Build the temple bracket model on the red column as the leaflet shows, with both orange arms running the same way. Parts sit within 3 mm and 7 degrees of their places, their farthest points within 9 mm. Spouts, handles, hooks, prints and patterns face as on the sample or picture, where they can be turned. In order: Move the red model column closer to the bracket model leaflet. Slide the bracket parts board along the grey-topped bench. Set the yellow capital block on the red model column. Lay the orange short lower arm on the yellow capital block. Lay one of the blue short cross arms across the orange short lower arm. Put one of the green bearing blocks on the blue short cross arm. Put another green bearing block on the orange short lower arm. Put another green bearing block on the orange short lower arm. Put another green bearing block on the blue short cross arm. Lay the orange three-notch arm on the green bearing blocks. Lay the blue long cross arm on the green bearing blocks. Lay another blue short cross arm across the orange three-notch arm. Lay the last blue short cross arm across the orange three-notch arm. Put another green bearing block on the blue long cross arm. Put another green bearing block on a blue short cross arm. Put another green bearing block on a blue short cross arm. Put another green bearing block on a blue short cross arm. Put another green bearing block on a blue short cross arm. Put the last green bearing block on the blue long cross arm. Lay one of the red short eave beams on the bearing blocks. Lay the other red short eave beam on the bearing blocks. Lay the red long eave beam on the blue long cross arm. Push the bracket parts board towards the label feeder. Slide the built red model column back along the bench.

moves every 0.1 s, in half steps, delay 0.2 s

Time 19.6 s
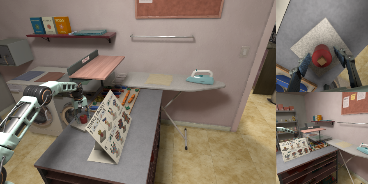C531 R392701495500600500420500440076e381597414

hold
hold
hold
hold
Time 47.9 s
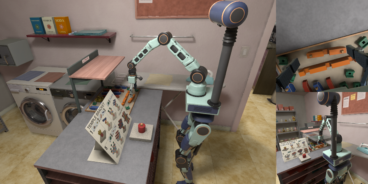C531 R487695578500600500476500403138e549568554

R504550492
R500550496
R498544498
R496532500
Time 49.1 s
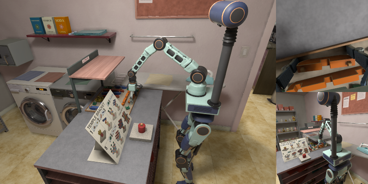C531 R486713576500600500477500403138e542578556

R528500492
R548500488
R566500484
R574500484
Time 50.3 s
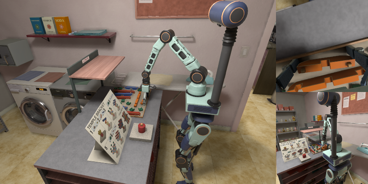C531 R517713569499600501476500403138e553564554

R576502482
R576502482
R574502484
R560504486
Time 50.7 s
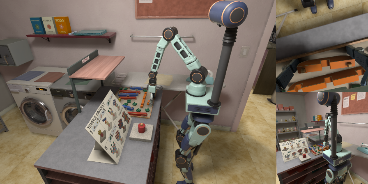C531 R531713565499600501476500403138e558560553

R542502490
hold
R510498498
R506480498
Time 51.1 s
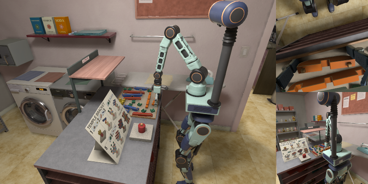C531 R540713563499600500476500403138e562557553

R504458498
R500442500
R494440502
R496460502
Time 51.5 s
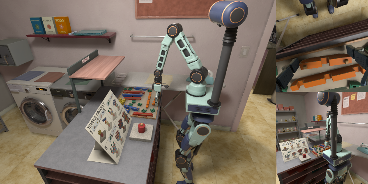C531 R541707563500600500476500403138e565554551

hold
hold
hold
R496488500500500500460
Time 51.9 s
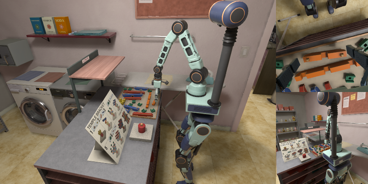C531 R540700563500600500476500403138e573549548

R490476500500500500460
R464468500500500502460
R434468500500500504460
R402474500502502508460
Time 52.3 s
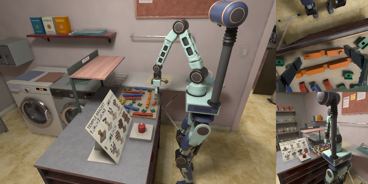C531 R538697563500600500476500403122e574548546

R380482501504504512461
R368488501504504514500
R362494501504504516500
R362498501504504516500e446534506
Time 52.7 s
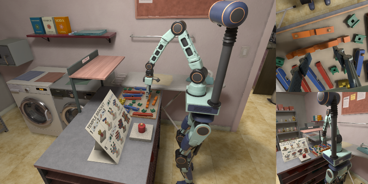C531 R516691563493600502475500403064e570549544

R364502499504504516500
R362506501504504518500
R370510501504504518500
R386512501504502516500
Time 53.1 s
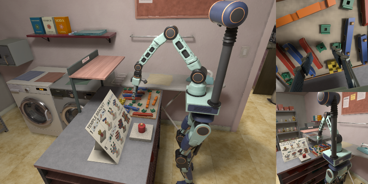C531 R486691564483598505472500404062e558557545

R406512500504502514500
R434512502502502510500
R462508502502502508500
R484504502
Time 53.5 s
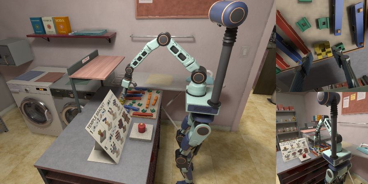C531 R463694564474596508470500405062e546566544

R496500500500500502500
hold
hold
R500510500
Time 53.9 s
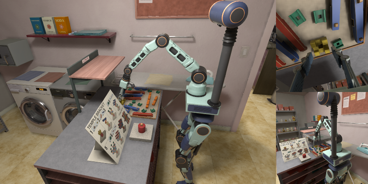C531 R460695564472596509469500405062e544569543

R500520502
R498532502
R498538502
R500538500
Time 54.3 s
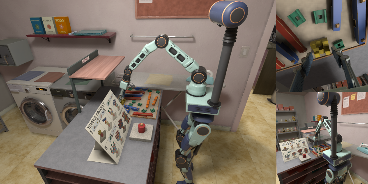C531 R460698564472596509469500405062e543570544

R500530500
R502518500
R500510500
hold
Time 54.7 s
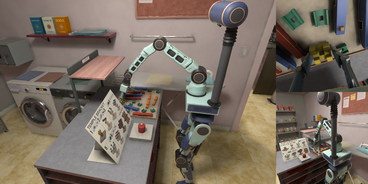C531 R460705564472596509469500405062e539574544

hold
hold
R500500500500500500484
hold
hold
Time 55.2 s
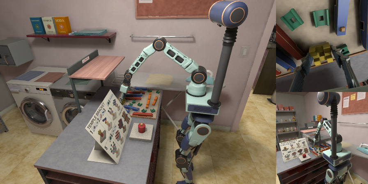C531 R460706564472596509469500405062e539575544

hold
hold
hold
R502498500
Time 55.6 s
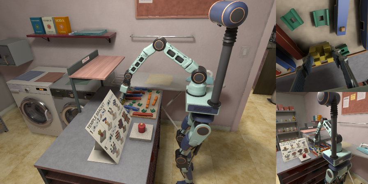C531 R460706564472596509469500405055e539575544

R502488500
R500472500
R502446494
R508426484
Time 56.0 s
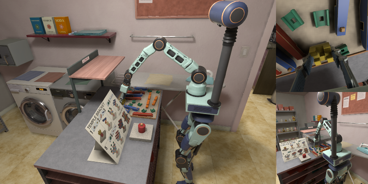C531 R460706564472596509469500405055e539574544

R520414456500498500500
R532412428
R542424406500498498500
R547440394500496498500
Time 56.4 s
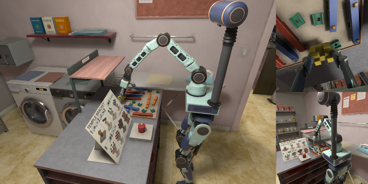C531 R461693562471595509469500405055e547565541

R549456388
R551466384500496498500
R553474380500496498500
R553480378
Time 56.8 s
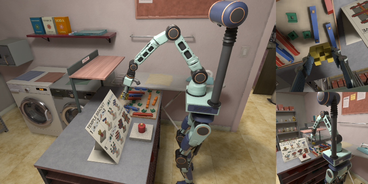C531 R471676538471595508472500404055e559552527

R553486380500496500500
R553492380
R553498378498496498500
R553506378498496498500
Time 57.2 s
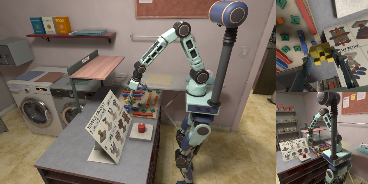C531 R483672512471595508474500403055e569547515

R551518382
R549526388500496500500
R544534404
R534538426
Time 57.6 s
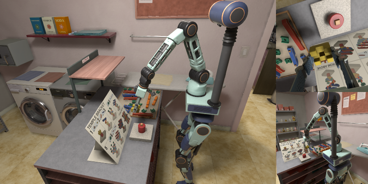C531 R494673485471595507477500403055e574546505

R522532452498498498500
R512522472
R504510488
hold
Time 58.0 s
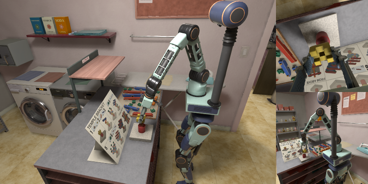C531 R502680469471595507478501402055e573549495

hold
R500506500
R500512500
R498516500
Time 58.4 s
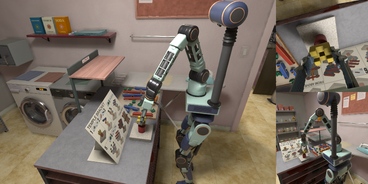C531 R502682467471596506479500402055e572549494

R498518500
R500520498
R502518500
R500514500500500500500
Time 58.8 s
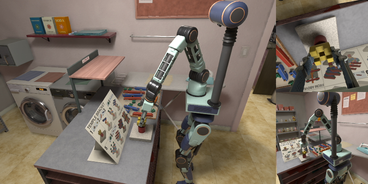C531 R502685467471596506479500402055e571551493

hold
hold
hold
R500510500
R500514500500500502500
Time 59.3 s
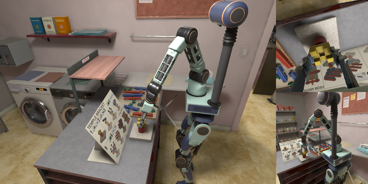C531 R502687467471595506479500402055e570552491

R500514500
hold
hold
R500504500500500500511
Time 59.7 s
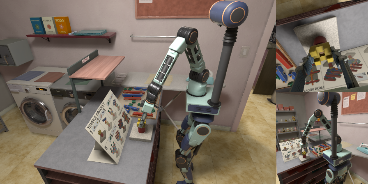C531 R502688467470595506479500402055e570552490

R500500500
R500498502
R500494502
R500486500
R500474500
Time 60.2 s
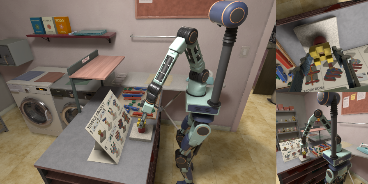C531 R502688467470595506479500402066e570552490

R502456502
R502442506
R508446524500496498500
R516460546502490496500
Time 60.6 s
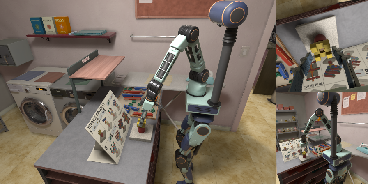C531 R502683467470595506479500402066e573549494

R524482576506478494500
R532500600510466490500
R537518612512454488500
R539530614512448486500
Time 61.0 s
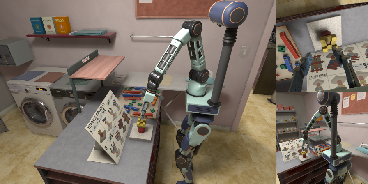C531 R505673477472596505487502401066e580544504

R539538614512444486500
R539542616510442486500
R539540616508444486500
R539538616508444486500
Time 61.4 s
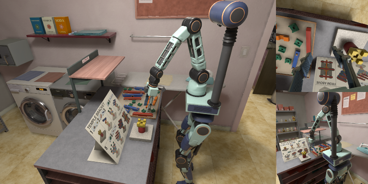C531 R514679501479598504525509403066e581542515

R539538614508442486500
R539536616506442486500
R539534618504444486500
R537530612504448488500
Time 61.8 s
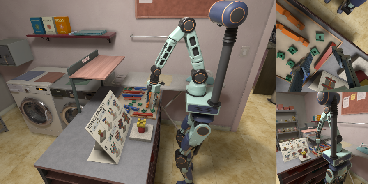C531 R522687526488599501563509423066e577543527

R532524598504454490500
R528518578502462492500
R520512554502474496500e504512542
R510506534502484498500e504506526
